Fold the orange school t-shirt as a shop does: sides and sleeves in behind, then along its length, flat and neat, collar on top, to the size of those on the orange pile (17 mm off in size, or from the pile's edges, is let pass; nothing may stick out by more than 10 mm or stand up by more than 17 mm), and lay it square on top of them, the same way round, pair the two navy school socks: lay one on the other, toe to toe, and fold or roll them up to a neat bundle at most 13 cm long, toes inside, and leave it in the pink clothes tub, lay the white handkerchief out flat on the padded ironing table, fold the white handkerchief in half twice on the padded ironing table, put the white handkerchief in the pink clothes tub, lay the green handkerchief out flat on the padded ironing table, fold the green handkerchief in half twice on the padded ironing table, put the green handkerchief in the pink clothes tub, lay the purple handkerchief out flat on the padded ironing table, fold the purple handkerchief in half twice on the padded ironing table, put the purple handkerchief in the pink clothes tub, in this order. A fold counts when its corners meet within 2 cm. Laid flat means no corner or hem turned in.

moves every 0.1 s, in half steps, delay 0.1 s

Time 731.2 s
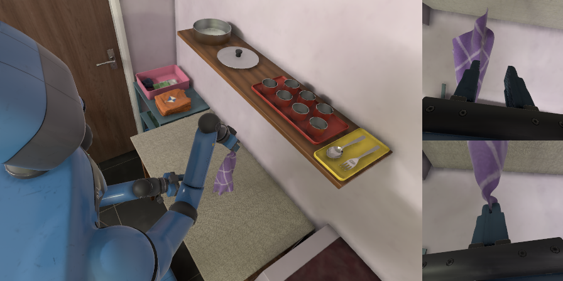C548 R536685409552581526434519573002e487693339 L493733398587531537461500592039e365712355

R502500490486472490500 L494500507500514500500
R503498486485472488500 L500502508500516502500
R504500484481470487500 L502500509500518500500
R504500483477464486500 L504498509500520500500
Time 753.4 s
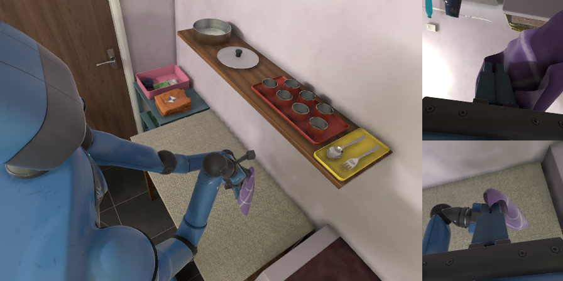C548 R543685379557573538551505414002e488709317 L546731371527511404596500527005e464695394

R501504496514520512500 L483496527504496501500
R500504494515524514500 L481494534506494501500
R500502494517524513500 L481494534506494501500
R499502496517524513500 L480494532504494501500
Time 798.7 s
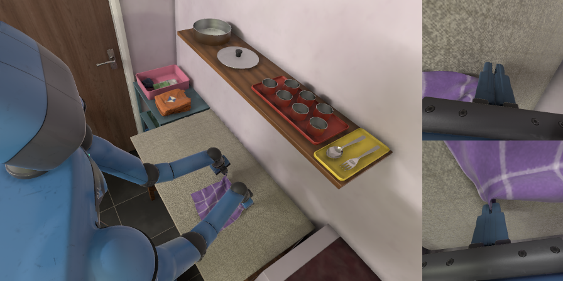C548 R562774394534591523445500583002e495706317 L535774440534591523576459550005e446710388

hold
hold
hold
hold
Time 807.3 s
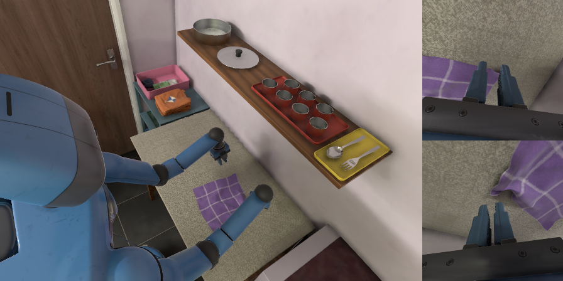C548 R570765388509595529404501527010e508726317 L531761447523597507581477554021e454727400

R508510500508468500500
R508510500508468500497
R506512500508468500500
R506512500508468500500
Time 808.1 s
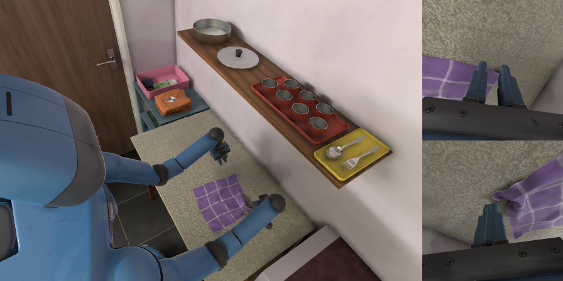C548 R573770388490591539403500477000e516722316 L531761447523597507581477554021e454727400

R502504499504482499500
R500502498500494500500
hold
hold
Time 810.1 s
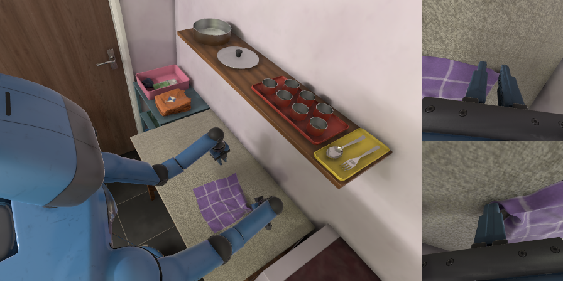C548 R571781393484590541407500463000e519717319 L530761447523597507581477554021e454727400

R512502495
R512502493
R514502493
R512502493
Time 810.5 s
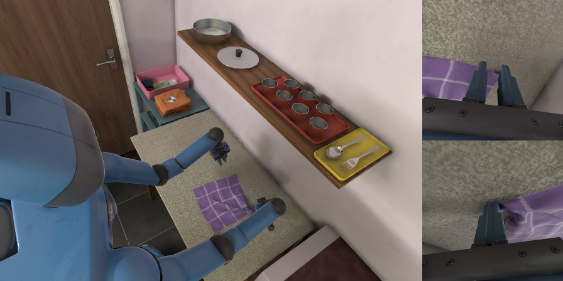C548 R573781391484590541407500463000e521716319 L530761447523597507581477554021e454727400

R507502496
hold
hold
R495488503
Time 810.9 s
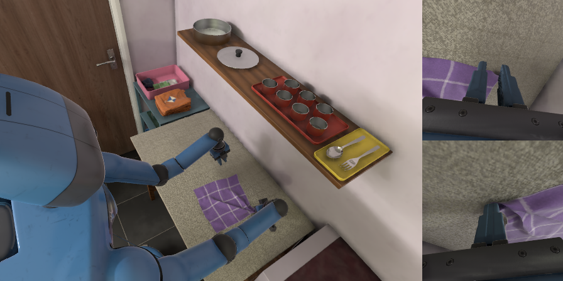C548 R575781391484590541407500463000e522714319 L530761447523597507581477554021e454727400

R489476510
R478482521494500499500
R468494529489500495500
R463498534487500495500
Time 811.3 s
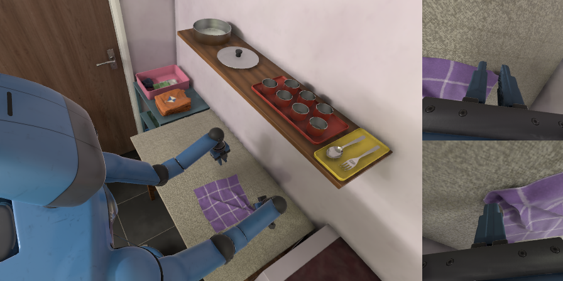C548 R572778394485591538407500463000e519716322 L531761447523597507581477554021e454727400

R465502530489500495500
R479506519
R492512506498500500500
R496516499
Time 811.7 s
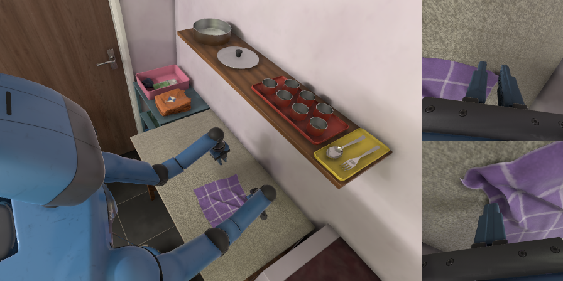C548 R566779399488594532407501463000e516715325 L530761447523597507581477554021e454727400

R498514500
R502508500
R507500504
R511500505
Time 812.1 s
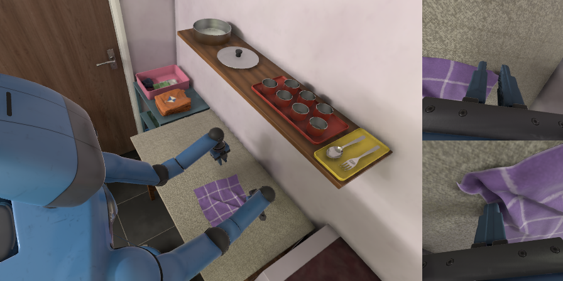C548 R566782399488594532407500463000e516714326 L531761447523597507581477554021e454727400

R512500503
R512500503
R512498503
R506488500
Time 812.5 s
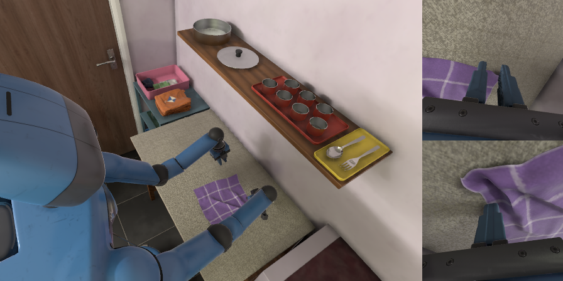C548 R568782400487594532407500463000e519710327 L530761447523597507581477554021e454727400

R502474492498500500510
R501468482493498496507
R499468471489498493510
R498468467487498493500
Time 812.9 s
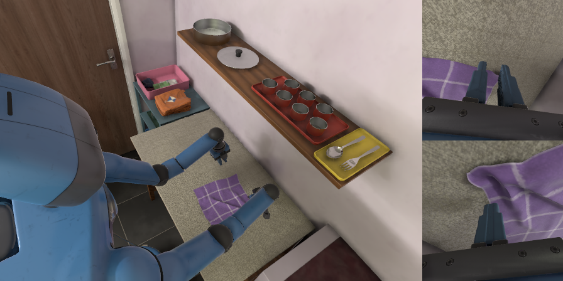C548 R569777398489595529407500463000e518712326 L531761447523597507581477554021e454727400

R499468465485498492505
R500468467485498492500
R500468467485498492514
R500468467485498492500
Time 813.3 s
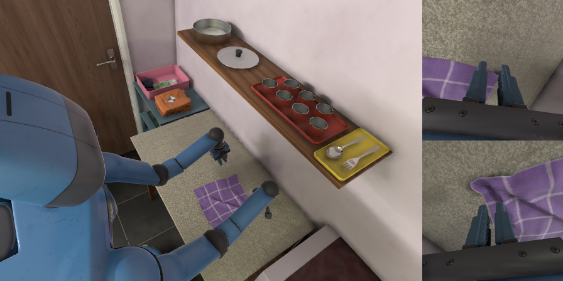C548 R569770391494598520408502461015e515717324 L531761447523597507581477554021e454727400

R500470469485498492500
R501482482
hold
R500500500
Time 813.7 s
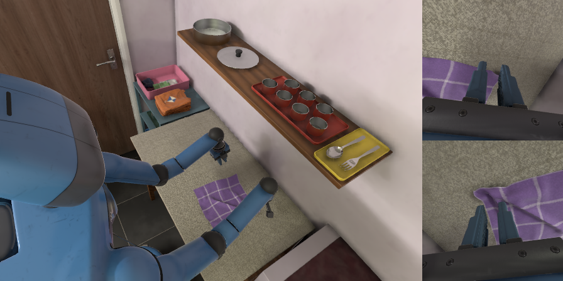C548 R569764385500599511408504460020e513719323 L530761447523597507581477554021e454727400

hold
hold
hold
R474506487499498496497 L511508490500500500496
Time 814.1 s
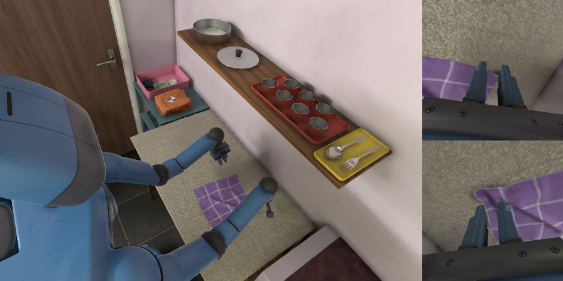C548 R569764385499599511408504460020e513719323 L531761447523597507581477554021e454727400

R450512477500498494500 L521516481501502502493
R442514475500498494500 L524516477503504505500
R442514475500498494500 L524516477503504505493
R442516475500498494493 L524518477501504504500
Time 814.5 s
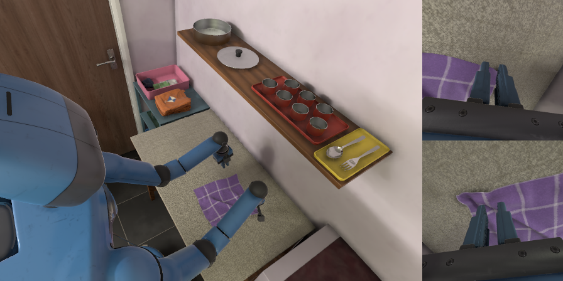C548 R559766380504599510409508459017e505727319 L535764443521598507582479552010e456726398

R442516475498496493492 L524518477501504502500
R442514477498496493500 L524518479503504503500
R442514475499498496500 L524516479503504503496
R442514475499498496500 L524516479501504504500
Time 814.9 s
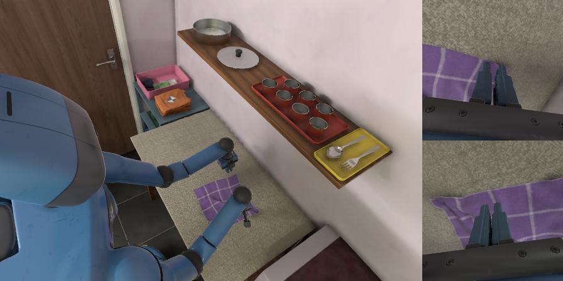C548 R546770375509599510411513456008e494736311 L540769439518598508585480549004e460724396

R442514475500498494493 L524518477501504504495
R442514475500498494500 L524518477503504503500
R444516478500496494500 L524518479503504503500
R460522486 L516522487
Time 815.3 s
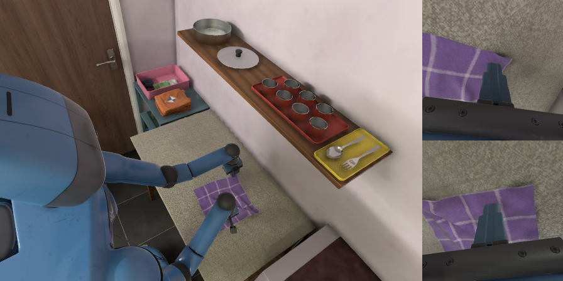C548 R533773369514599510412517455000e484742303 L546773434515598509587482546000e464721394

R477528494 L510526494
R484530500 L507530498
R485528500 L507530498
R490524499 L504524499
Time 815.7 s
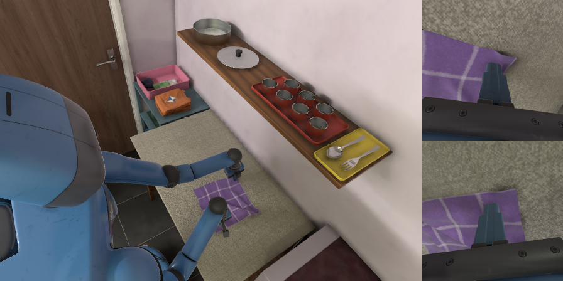C548 R528779368515598510413518454000e479745298 L548779432515598509587483546000e467719394

R496518499 L500516500
R497508497 L499508504
R498502493 L500502508
R496500493 L499500510
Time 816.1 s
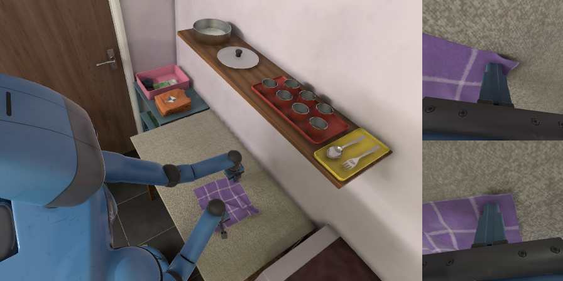C548 R527782367515598510413518454000e478745296 L549782433515598509587482546000e467718394

R496500493 L501500511
R498500493 L501500511
R498500491 L499500510
R495498486 L501498513
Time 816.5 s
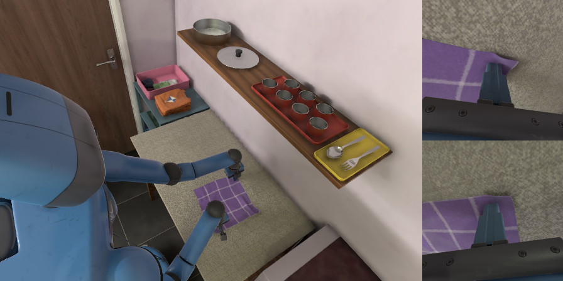C548 R526782366515598510413518454000e477746294 L549782435515598509587483546000e468717396

R496492483 L502492517
R503480488 L495478511
R509468496498500500510 L487468503500500500510
R526462503498500500509 L483470502500500502509
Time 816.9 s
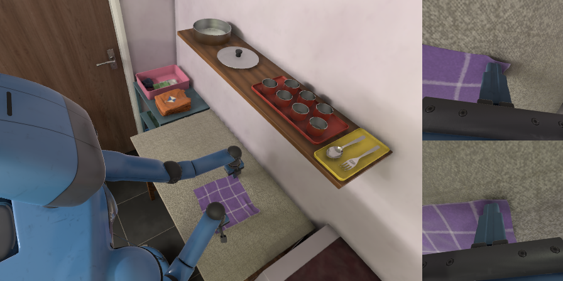C548 R526779363515598510413517454000e476746293 L548779438515598509587483546000e468716397

R540464504500500502515 L481476503497500505515
R546464505 L481478503497500505500
R548464506498500501517 L483478504497500505522
R546464505 L481478503497500505500
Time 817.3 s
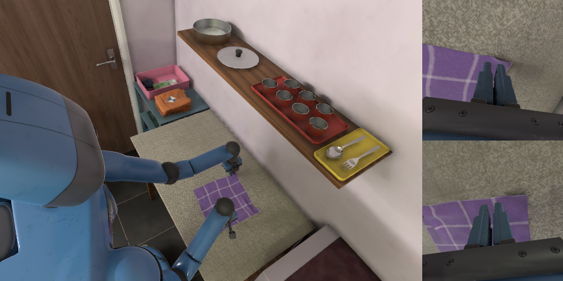C548 R535771364514599509413516454008e482744299 L544774438512599508587486546008e466718397

R544464505500500502516 L481478503497500505522
R546464505500500502500 L479480503497500505500
R542466504498500501500 L483480504497500505500
R526480503 L489488501
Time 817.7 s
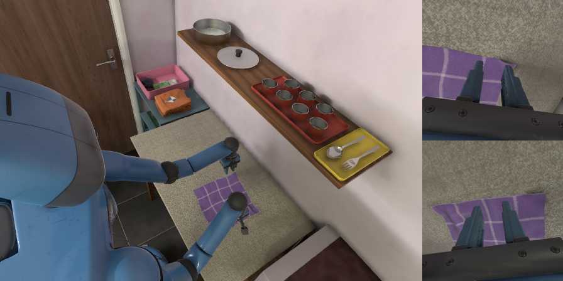C548 R545763365512599508413514454031e490740305 L540769439508600505588490547030e465719398

R508494500
hold
L500498500
hold
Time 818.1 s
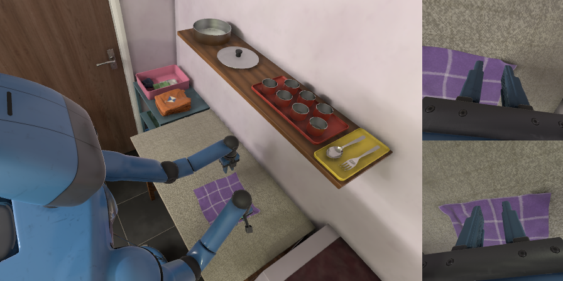C548 R547762366512599507413514454031e493738307 L539768439507600504588491547030e465719398

hold
hold
Re501506502 Le500508500
R500500500
hold
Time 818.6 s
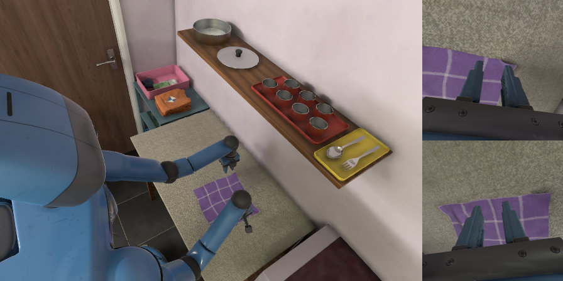C548 R547762366512599507412514454031e493739307 L539768439507600504588491547030e465719399

hold
R500500500
hold
hold
R522502518500500502503 L510496501500500502503
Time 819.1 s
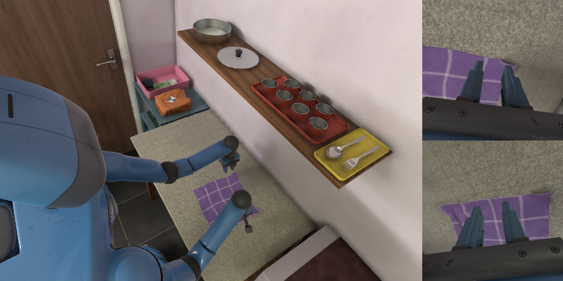C548 R548762366512599507412514454031e493739308 L539768439507600504588491547030e465719399

R545504536499500506505 L518494501499500504504
R552504540496502507500 L525494500497500503500
R551504542496500507508 L525494500497500503506
R549502541497500505500 L523492500497500503500
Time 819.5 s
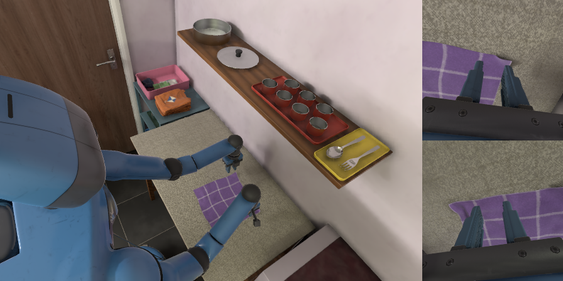C548 R557763373508600505412509454038e500734314 L543767439505600503588494547035e469714400

R548500539497500503503 L521492499
R550500539497500505500 L523490500499502504500
R550502539497500505503 L523492500499502504504
R550502539499500506500 L525492500497500503500
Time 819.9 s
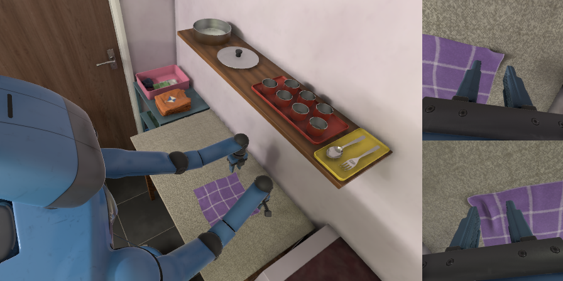C548 R568763382503600502411503454045e510722323 L549765439502600502589497546040e475705402

R546502538499500506500 L521494499497500503500
R529500524 L513492499
hold
R500498500
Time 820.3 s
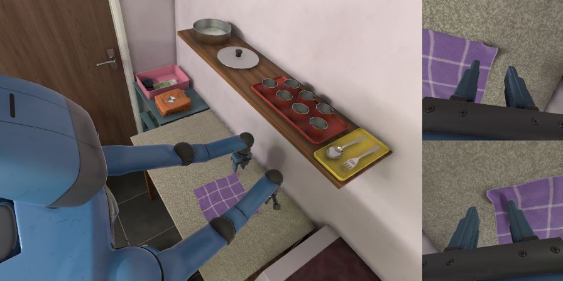C548 R576764388499600500411499454045e520706331 L552764439500600500589500546040e481692404

hold
R500500500 L498500500
R500510500e500510500 L500510500e500508500
R500524500e500526500 L500524500e502522500
